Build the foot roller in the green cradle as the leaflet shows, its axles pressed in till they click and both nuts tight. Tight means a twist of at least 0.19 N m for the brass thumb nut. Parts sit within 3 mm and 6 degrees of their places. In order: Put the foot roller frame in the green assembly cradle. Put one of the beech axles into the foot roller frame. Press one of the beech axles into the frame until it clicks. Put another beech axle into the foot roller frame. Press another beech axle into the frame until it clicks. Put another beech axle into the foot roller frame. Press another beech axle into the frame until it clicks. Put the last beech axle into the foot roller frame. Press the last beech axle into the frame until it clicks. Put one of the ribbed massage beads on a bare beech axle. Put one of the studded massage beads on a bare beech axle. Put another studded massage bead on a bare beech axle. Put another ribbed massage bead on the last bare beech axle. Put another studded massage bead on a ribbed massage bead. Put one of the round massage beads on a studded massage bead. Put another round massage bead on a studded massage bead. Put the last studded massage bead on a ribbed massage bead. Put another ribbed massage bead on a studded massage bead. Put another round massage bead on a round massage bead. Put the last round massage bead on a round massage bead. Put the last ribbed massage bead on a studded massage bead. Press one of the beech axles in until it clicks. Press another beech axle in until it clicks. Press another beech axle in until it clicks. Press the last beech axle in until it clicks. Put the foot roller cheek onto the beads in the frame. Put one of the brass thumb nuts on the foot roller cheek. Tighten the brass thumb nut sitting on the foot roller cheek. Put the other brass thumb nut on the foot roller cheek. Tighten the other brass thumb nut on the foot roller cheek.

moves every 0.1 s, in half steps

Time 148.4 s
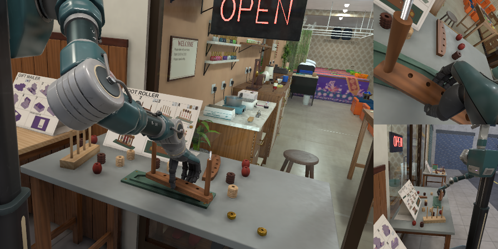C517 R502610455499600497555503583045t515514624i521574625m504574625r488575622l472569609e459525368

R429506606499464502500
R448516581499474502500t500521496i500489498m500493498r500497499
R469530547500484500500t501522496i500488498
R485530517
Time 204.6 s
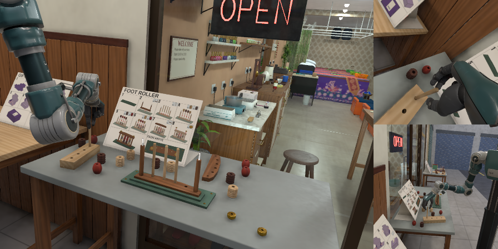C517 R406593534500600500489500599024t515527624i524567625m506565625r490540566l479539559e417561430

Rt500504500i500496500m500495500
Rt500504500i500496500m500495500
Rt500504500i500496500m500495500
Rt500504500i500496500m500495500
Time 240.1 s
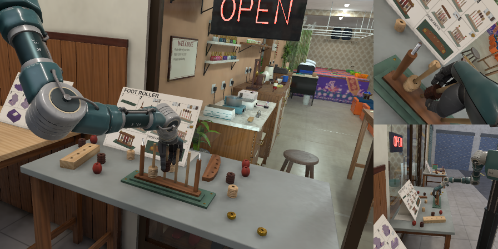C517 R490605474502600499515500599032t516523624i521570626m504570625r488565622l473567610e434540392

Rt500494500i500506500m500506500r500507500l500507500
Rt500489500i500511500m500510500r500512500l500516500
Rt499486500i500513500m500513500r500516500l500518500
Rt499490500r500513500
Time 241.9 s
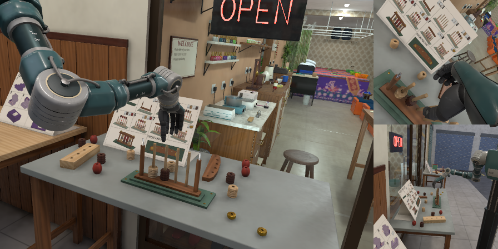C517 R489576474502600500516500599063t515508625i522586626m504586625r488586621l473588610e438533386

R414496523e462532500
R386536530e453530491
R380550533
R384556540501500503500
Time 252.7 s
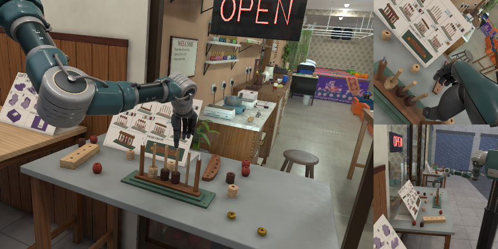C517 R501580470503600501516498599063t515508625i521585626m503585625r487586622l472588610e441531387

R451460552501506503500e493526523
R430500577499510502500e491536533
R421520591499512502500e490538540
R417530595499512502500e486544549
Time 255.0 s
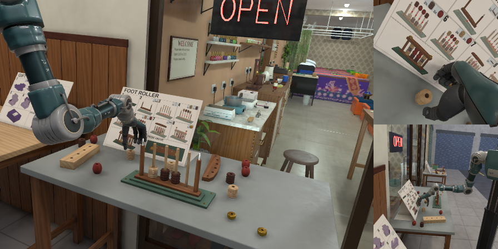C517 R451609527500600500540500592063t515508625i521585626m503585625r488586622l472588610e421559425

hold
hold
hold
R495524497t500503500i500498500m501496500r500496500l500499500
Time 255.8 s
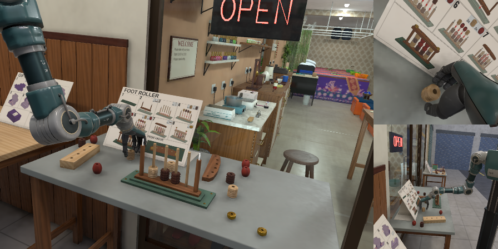C517 R451618527500600500540500592045t515516625i521577626m504575625r488576622l472580610e419560426

Rt500509500i500493500m500495500r500495500l500496500
Rt500504500i500495500m500496500r500496500l500495500
Rt500501499i500497499m500499499r500495500l500495500
Rt500504498i500494498m500500499r500494500l500492500
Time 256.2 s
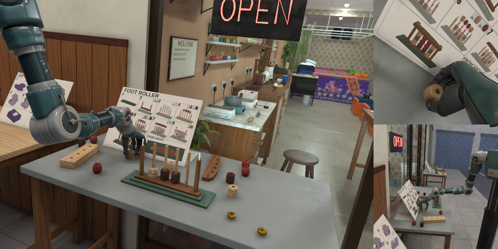C517 R451621527500600500540500592031t515523625i521569626m504568625r488568622l472571609e419560426

Rt501508498m500500499
Rt501507499i500496499
R499494497t501505499
R503474495
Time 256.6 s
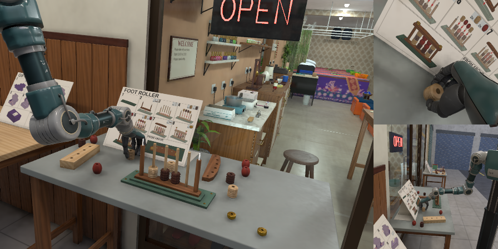C517 R451620527500600500540500592029t515524624i521568625m504569625r488564622l472565609e419560426

R514452489
R547442471500496500500
R581444452500492500500
R604446441500490500500
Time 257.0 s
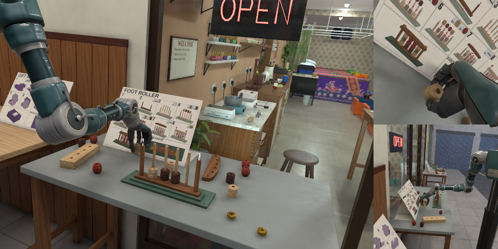C517 R460610521500600500538500593030t515524624i522568625m504569625r488564622l472565609e427556420

R606446440500488500500
R604446439500488500500
R604446439500490500500
R604446439500490500500e556444471
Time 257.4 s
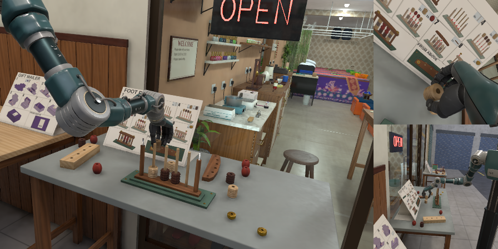C517 R482600508500600500531500595030t515524624i522568625m504569625r488564622l472565609e443543411

R601446437500490500500t501506499i499495499
R596448429500490500500t501508499i499494499m500499500
R587448420499490497500t501509499i499493499
R570448405499490497500t501510498i500492498m500498500
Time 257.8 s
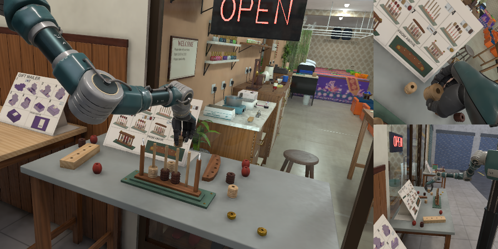C517 R503589494500600500523500597029t515525624i521568626m504569625r488564622l472565609e451533404

R551448394500490500500t501511498i500491498
R527454384500492500500t501510498e485480444
R510464387498492499500t501511498i499490498m500496499r500498500l500498500e469500450
R499480413498494499500i499491498e472506467
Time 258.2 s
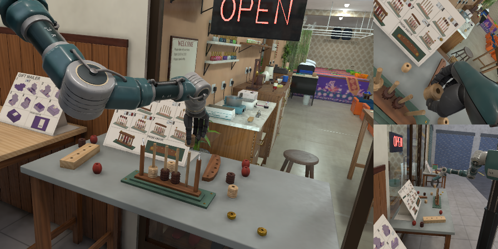C517 R510579471500600500517500599028t515525624i521568626m504568625r488563622l472565609e448528392

R499496446t501510498m500497499
R497504479t501509498i500493498m500499499
R498504495t501507499i500494499m500499500
Rt501506499
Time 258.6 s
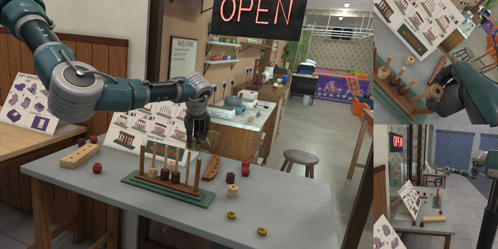C517 R510579463500600500516500599028t515524624i521567626m504568625r488562622l472563609e445529389

hold
Rt501505499i499495499
Rt501504500m500499500
R495500502t501503500i500496499
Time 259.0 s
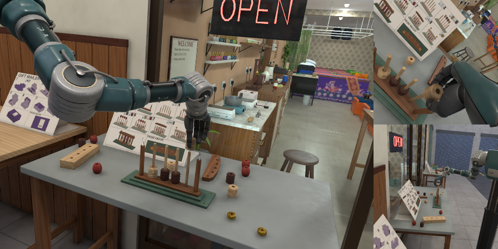C517 R510579463500600500516500599029t515523625i521567626m504568625r488562622l472563609e445529389

Rm501500500
Rt500503499i500497499
R496498503t500503499m500501500
hold
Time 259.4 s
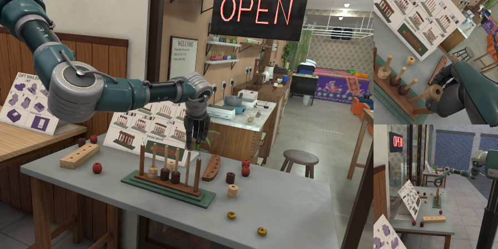C517 R510579463500600500516500599030t515523625i521567626m504568625r488562622l472563609e445529389

hold
R496508505499498497500t500506499i500496499m500499500
R496516509500498496500
R497522507500500496500
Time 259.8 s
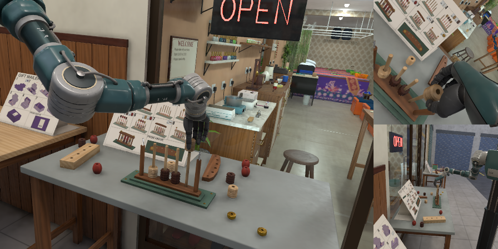C517 R510580464501600500515500599030t515523624i521567626m504568625r488562622l472563609e445529390

R496522503
R497532501
R497542501
R499550502t501506499
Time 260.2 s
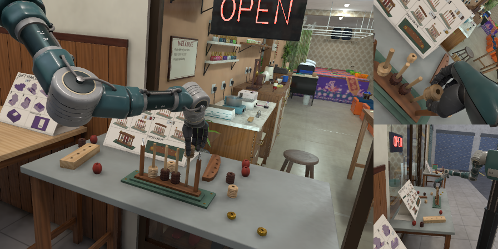C517 R510588465502600500515500599029t515523624i521567626m504568625r488562622l472563609e444532392

R497552501
R499554502
R497554501
R497550501
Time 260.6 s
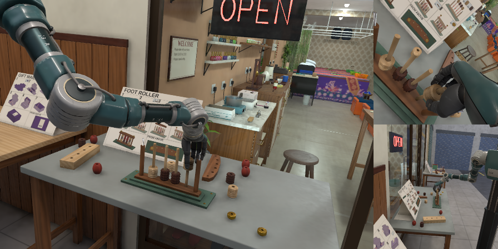C517 R510599465502600500515500599029t515523624i521567626m504568625r488562622l472563609e442536395

R497542501
R497526501
hold
hold
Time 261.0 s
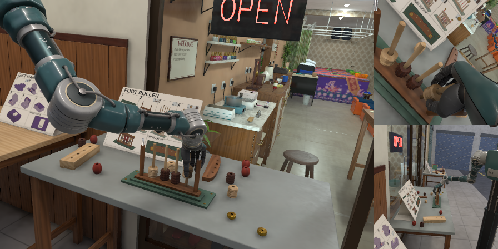C517 R510605465502600500515500599029t515523624i521567626m504568625r488562622l472563609e442538398

hold
hold
Rt501504499
Rt500502500i500499500
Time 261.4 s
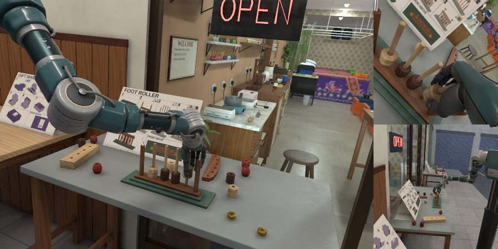C517 R510605465502600500515500599029t515523624i521567626m504568625r488562622l472563609e442538398

Rt500499500i500501500m500501500
Rt500499500m500502500r500502500l500502500
Rt500498500i500502500m500503500r500503500l500503500
Rt500498500i500503500m500503500r500504500l500504500
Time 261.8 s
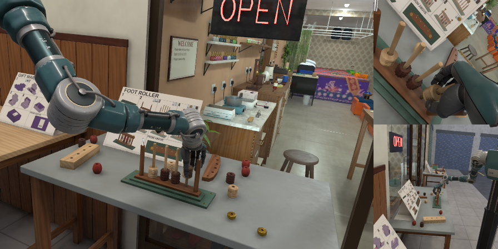C517 R510605465502600500515500599033t515521625i521569626m504570625r488563622l472565609e442538398

Rt500495500i500506500m500505500r500506500l500506500
Rt500491500i500511500m500510500r500515500l500515500
Rt500487500i500514500m500514500r500520500l500518500
Rt500491500l501513500
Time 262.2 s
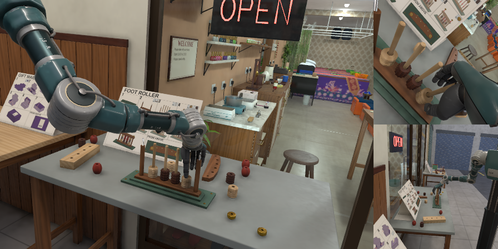C517 R510605465502600500515500599052t515513625i521580626m504580626r487578622l472580610e442538398

Rl501506500
Rl501503500
Rl500503500
hold
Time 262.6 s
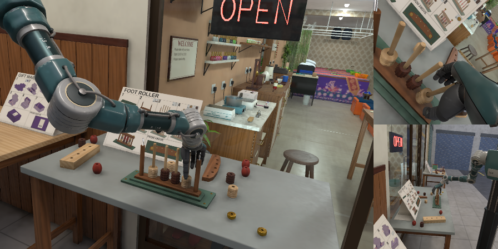C517 R510605465502600500515500599063t515508625i522585626m504586625r487586622l473587610e442538398

hold
Rl500501500
R497496501l500499500
R497474501l500499500
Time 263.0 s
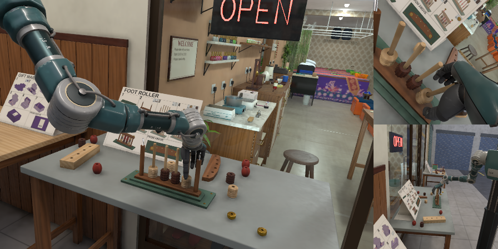C517 R510605465502600500515500599063t515508625i522585626m504586625r487586622l473589609e442538397

R497446501
R496416500l500501500
R495398502l500501500
R495386502
